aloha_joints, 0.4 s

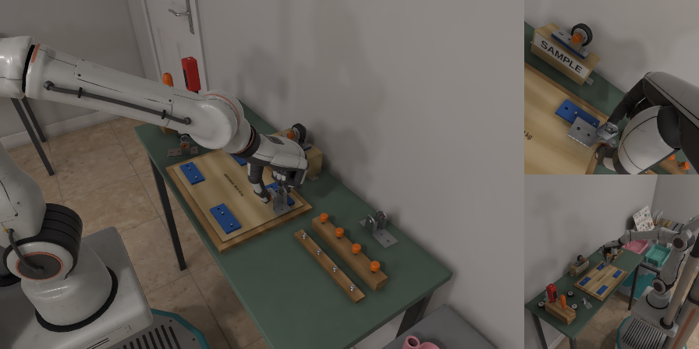R joints 16 -12 129 15 32 -40, 538 -73 93, 3 1 -100, 100 -1 3, 21, tips 22 38 176, 22 98 178, 9 64 89, -14 60 79, -31 59 72. Torso joints 356. Base. Camera 185 -621 665, 39 68 -62, 85 -52 -3
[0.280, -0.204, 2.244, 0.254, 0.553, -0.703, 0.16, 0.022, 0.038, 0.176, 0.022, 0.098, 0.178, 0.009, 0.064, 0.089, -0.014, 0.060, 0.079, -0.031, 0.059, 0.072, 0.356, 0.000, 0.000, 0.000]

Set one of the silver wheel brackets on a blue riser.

[0.292, -0.192, 2.249, 0.313, 0.548, -0.774, 0.04, 0.024, 0.062, 0.170, 0.025, 0.075, 0.171, 0.009, 0.064, 0.089, -0.014, 0.061, 0.079, -0.030, 0.059, 0.072, 0.356, 0.000, 0.000, 0.000]
